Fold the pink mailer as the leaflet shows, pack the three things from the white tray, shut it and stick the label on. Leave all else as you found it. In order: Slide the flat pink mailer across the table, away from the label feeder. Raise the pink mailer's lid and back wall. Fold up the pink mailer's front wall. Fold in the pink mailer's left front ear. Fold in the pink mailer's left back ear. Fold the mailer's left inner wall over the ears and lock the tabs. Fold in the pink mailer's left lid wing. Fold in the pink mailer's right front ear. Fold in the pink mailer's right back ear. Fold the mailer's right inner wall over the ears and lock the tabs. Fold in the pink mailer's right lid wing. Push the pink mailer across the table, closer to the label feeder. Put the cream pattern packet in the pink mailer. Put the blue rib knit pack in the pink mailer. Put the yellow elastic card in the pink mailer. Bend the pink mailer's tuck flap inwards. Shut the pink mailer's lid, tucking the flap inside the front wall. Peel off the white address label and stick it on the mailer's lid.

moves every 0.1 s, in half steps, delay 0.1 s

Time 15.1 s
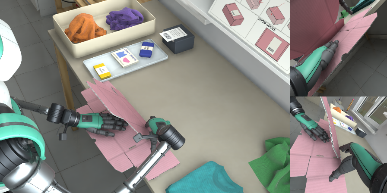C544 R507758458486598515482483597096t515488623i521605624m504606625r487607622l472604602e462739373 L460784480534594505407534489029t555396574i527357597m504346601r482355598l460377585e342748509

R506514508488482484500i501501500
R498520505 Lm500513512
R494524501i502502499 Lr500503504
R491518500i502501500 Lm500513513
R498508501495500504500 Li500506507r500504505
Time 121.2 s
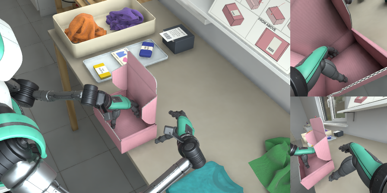C544 R519738456445567550546474585096t515488623i521605624m504606626r488607622l472605602e469729362 L483766488509599506414511451090t515506624i521401625m504401626r487401622l472401605e383748506

L571502553e550462532
L583500565500502500500e556456531
L588500569e557458518
L583498565
L576498559
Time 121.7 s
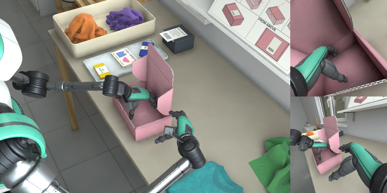C544 R519738456445567550546474585096t515488623i521605624m504606626r488607622l472605602e469728362 L499766500509599506414511450090t515506624i521401625m504401626r487400622l472401605e396740511

L556498544500502500500
L533496524497500504500
L510482507493498510500
L492460493492498515500m500499500
L485434487491498513500t500503500i500497500m500496500r500497500l500497499
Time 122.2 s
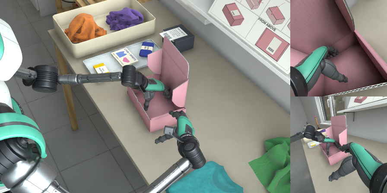C544 R519738456445567550546474585096t515488623i521605624m504606626r488607622l472605602e469728362 L514764511505600504414506450090t515506624i521401625m504401626r487400622l472401605e406732510

L487414491
L467416496499500503500e498478534
L432434501e468494555
L407462517e443512558
L403484534
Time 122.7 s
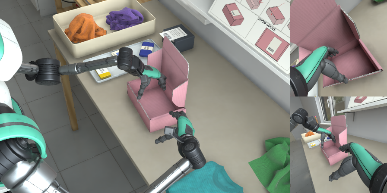C544 R519738456445567550546474585096t515488623i521605624m504606626r488607622l472605602e469729362 L506746509500600500414500449096t515509624i521397625m504397626r487397622l472399604e407728516

L408494554
L413500569
L421500581499498503500
L427502589
L434504595501498502500
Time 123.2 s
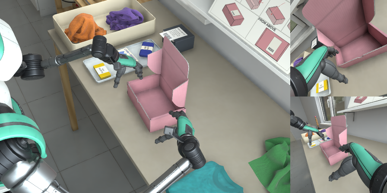C544 R519738456445567550546474585096t515488623i521605624m504606626r488607622l472605602e469729362 L483743523500600500414499448096t515509624i521398625m504397626r487397622l473399604e387733528

L439506595500498500500
L440508594500496500500
L441508596500494500500
L441508596
L441508596501496502500
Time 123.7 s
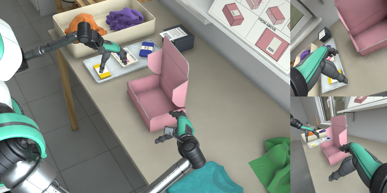C544 R519738456445567550546474585096t515488623i521605624m504606626r488607622l472605602e469729362 L466745547500600499416499446096t515509624i521398625m504397626r487397622l473399604e368731535

L444508597501494502500
L445508599500494500500
L447508598500494500500
L447508598500492500500
L461506571
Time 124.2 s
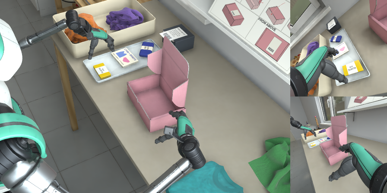C544 R519738456445567550546474585096t515488623i521605624m504606626r488607622l472605602e469729362 L452747573499600499418499442096t515509624i521398625m504397626r487397622l473399604e354726539

L480504534
hold
hold
hold
hold
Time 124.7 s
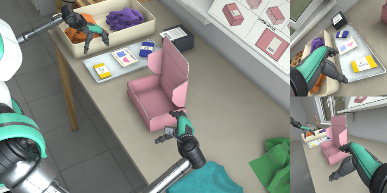C544 R519738456445567550546474585096t515488623i521605624m504606626r488607622l472605602e469729362 L446747582500600499420499440096t515509624i521398625m504397626r487397622l473399604e351724540

R498498501
hold
R497498499
hold
hold
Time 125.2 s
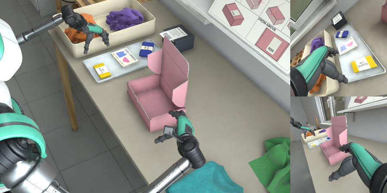C544 R519738456445567550546474585096t515488623i521605624m504606626r488607622l472605602e469729362 L447748582499600499420499440096t515509624i521398625m504397626r487397622l473399604e351724540

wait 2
B505501497
B514502493
B524503488
B530503485
R506504504 B534503482
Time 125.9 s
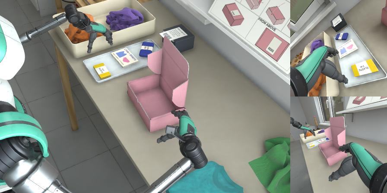C544 R522737456446567552547473584096t515488623i521605624m504606626r488607622l472605602e472729363 L453747583500600499419500442096t515509624i521398625m504397626r487397622l473399604e357724544

B534503482
B532503484
B526503487
B518502490
B509501495
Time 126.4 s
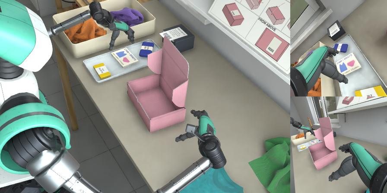C544 R539738457449567554552474581096t515488623i521605624m504606626r488607622l472605602e482729367 L476748589499600499416499446096t515509624i521398625m504397626r487397622l473399604e378724554

hold
L494494496
hold
hold
hold
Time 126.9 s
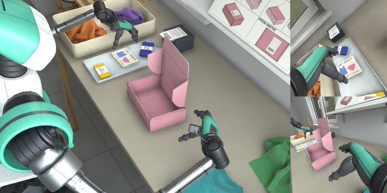C544 R540738457450567555553474581096t515488623i521605624m504606626r488607622l472605602e483729368 L479747589500600499415499447096t515509624i521398625m504397626r487397622l473399604e380724555

hold
hold
L497518499502500499500
L497536499
L499536498502500499500
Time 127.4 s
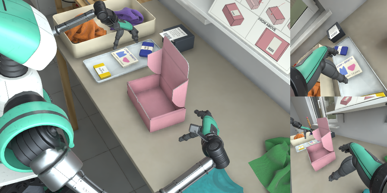C544 R541738457450567555553474581096t515488623i521605624m504606626r488607622l472605602e483729368 L479749589500600500415500447096t515509624i521398625m504397626r487397622l473399604e380725555

L499520498
L499508498
L500502500
hold
hold
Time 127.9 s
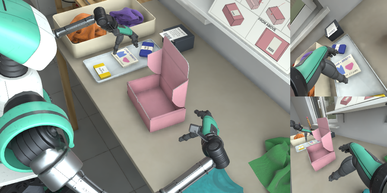C544 R541738457450567555553474581096t515488623i521605624m504606626r488607622l472605602e483729368 L479754589500600501415500447096t515509624i521398625m504397626r487397622l473399604e379726554

L499532503
L497562504
L496568502
L498550501
L498536501
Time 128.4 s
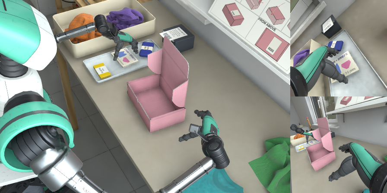C544 R541738457450567555553474581096t515488623i521605624m504606626r488607622l472605602e483729368 L479765589500600500415500447096t515509624i521398625m504397626r487397622l473399604e378729552

L500524500
L500514500
Lm500499500
hold
L497512499
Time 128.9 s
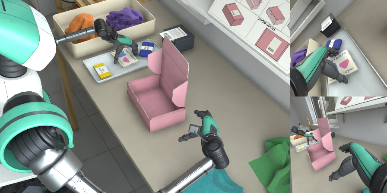C544 R540738457450567555553474581096t515488623i521605624m504606626r488607622l472605602e483729368 L479768590501600502415502447096t514509624i521398625m504398625r487397622l473399604e377730550

Lt501500500m500498501
hold
Lt501496501i500504500m500503501r501502500l500502501
L500510500t500495502i500503501r501504500
L500508500t500489502i500505501m500504500r500507500l500504502
Lt501483503i500507502m500506501
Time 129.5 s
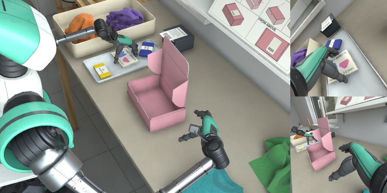C544 R540738457450567555553474581096t515488623i521605624m504606626r488607622l472605602e483729368 L479768590501600502415502447093t515508624i521400626m504398625r488400622l473402606e377730550

L497504499
L497488499
L500470500t500490501r500503500
L501454502i499507501
L500450500m500502500
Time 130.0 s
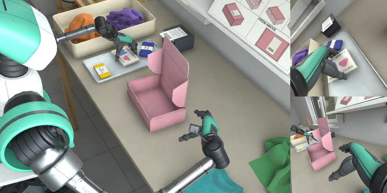C544 R541738457450567555553474581096t515488623i521605624m504606626r488607622l472605602e483729368 L479764589500600501415500447082t515499626i521402626m504403626r487403622l473404606e377729551

L499466498i500507501r501504500l500501500
Lt499491501
L500498500
Lt499490501
hold
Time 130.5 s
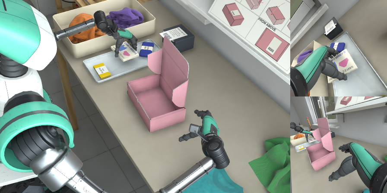C544 R541738457450567555553474581096t515488623i521605624m504606626r488607622l472605602e483729368 L479759589500600501415500447081t515500626i521404627m504403625r488405621l473405606e378727553

hold
L489478463500502500500
L479458426500506500500
L475448404500508500500
L480452401500508500500r500504501
L491460400500508500500
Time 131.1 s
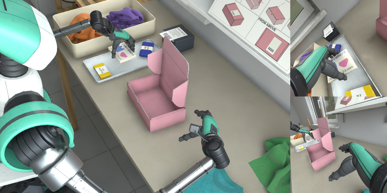C544 R541738457450567555553474581096t515488623i521605624m504606626r488607622l472605602e483729368 L476752577500600501413501450081t515500626i521404627m504403625r488405621l473405606e373727553

L499468399499508503500
L508476399499508503500r500503500
L514482398498506501500r500502500
L520488396498506501500
L528490394500506500500r500503500
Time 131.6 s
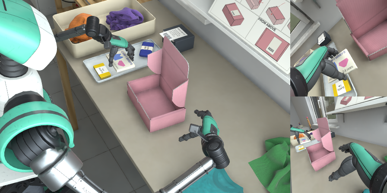C544 R541738457450567555553474581096t515488623i521605624m504606626r488607622l472605602e483729368 L476745554500600501410500456081t515500626i521404627m504403626r487405622l473405606e376729552

L538492398
L547496403497504499500
L556498407
L563500413
L568500419
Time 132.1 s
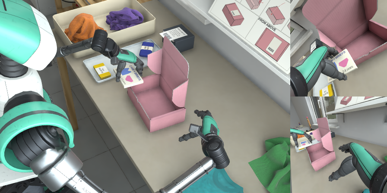C544 R541738457450567555553474581096t515488623i521605624m504606626r488607622l472605602e483729368 L487744526500600500409500459081t515500626i521404627m504403626r487404622l473405606e395735545

L573502430
L584512448
L590526466
L570548485
L541568498
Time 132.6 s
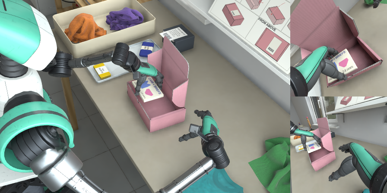C544 R541738457450567555553474581096t515488623i521605624m504606626r488607622l472605602e483729368 L507746510499600500409499459081t515500626i521404627m504403626r487404622l473405606e417736534

L517586503
L504590503
L499574503
L498548501502500499500t500493500i500504500l500501501
L499522503t500498500i500501500r500501500l500500501
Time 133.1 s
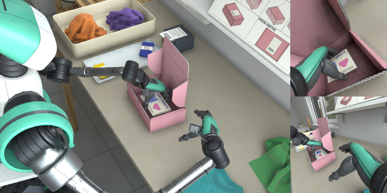C544 R541738457450567555553474581096t515488623i521605624m504606626r488607622l472605602e483729368 L513764509499600500409499459081t515500626i521404627m504403626r487404622l473405606e414740531

L498508501t500501500i500499500m500499500r500499500l500499500
Lm500498500r500498500
Lt500501500i500499500m500497500r500498500l500497499
Li500499500
hold
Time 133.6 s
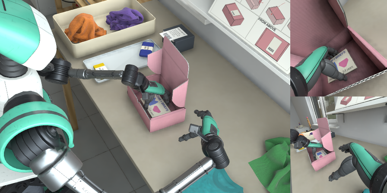C544 R540738457450567555553474581096t515488623i521605624m504606626r488607622l472605602e483729368 L513768509500600502409501459084t515502625i521403626m504403625r487403622l473404606e413741530

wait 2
Lm500497501
hold
Lm500496501
Lt500499500i500501500
hold
Lm500496500
hold
Lt500499500
Lt500498500m500496500
Lt500497500
L499498503t500496500
L499460503e513486509
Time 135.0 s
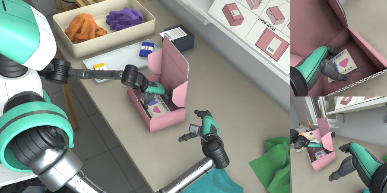C544 R540738457450567555553474581096t515488623i521605624m504606626r488607622l472605602e483729368 L513768509501600502409501460084t515501625i521402626m504401626r487402622l473403606e413741530

L498418501t501502501i500497500m500501500r500503500l499503501e526476514
L496396500t500504500m500510500r500505500l499505502
L484406499m500511499r500505500
L452428505t500502499m500498500r500499500l499495498
L419452516t500494501i500505501m500496500r500499500l500494498
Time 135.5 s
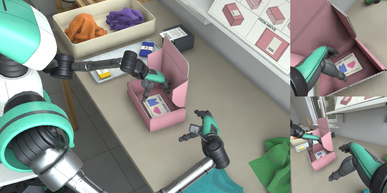C544 R541738457450567555553474581096t515488623i521605624m504606626r488607622l472605602e483729368 L512750509500600501409501459086t515504625i521399626m504406626r487406621l473410609e418736533

L410476538t500500499i500504500m500504500r500503500l500499500
L416490557498502501500t500495499i500509499m500504499r500505500l500502501
L422498574501504502500t500495499i500508499m500504500
L429500584501508502500t500498499i500502499m500503500
L437500591504510503500t500499500i500499500m500501500
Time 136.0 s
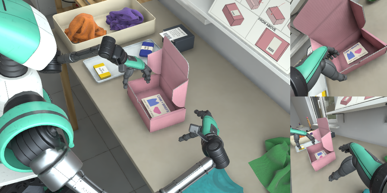C544 R541738457450567555553474581096t515488623i521605624m504606626r488607622l472605602e483729368 L491744520500600501408501461075t515499625i521409625m504407625r487410621l473408608e401737542

L447500593504510503500t500495500i500503500m500503500e408462545
L463502599505514502500t500498500i500503500
L479506607505518502500t500496500
L494508609505522502500t500501500
L506510608505522502500
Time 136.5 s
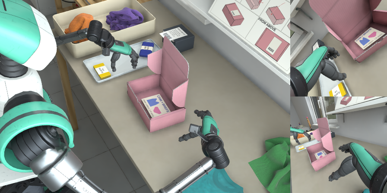C544 R540738457450567555553474581096t515488623i521605624m504606626r488607622l472605602e483729368 L480744542499600504405501470069t515495625i521411625m504410625r487410622l473408608e379727553

L518510604507522501500
L530508601508524498500
L540508599508524498500
L548508597506522499500
L555510594506522499500
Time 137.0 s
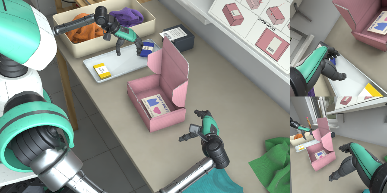C544 R541738457450567555553474581096t515488623i521605624m504606626r488607622l472605602e483729368 L484746573500599510400501492069t515495625i521411625m504411625r487410622l473408608e380722557

L559510592508522498500
L561510588508522498500
L559512583508522498500
L551514567506518499500
L538516548506512499500
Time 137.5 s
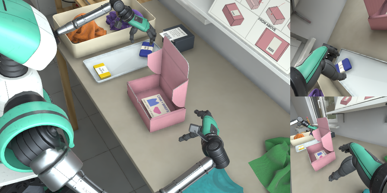C544 R541738457450567555553474581096t515488623i521605624m504606626r488607622l472605602e483729368 L499749597503599515401501511069t515495625i521411625m504411625r487410622l473408608e402718557

L521522526504506500500
L508526507
L502518499502502499500
hold
L499500498
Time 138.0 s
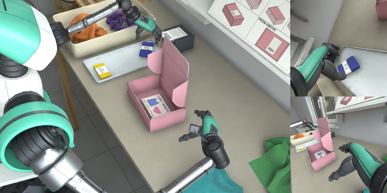C544 R541738457450567555553474581096t515488623i521605624m504606626r488607622l472605602e483729368 L504754604504598517402501517069t515495625i521411625m504411625r487410622l473408608e411716555

hold
L500504500
L498530501
L496560500
L496566500
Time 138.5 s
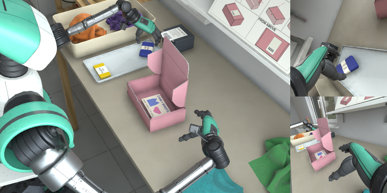C544 R541738457450567555553474581096t515488623i521605624m504606626r488607622l472605602e483729368 L504758604504598517402501518069t515495625i521411625m504411625r487410622l473408608e411716555

L497552499
L499536498
L499526498
Li500499500
L498516501
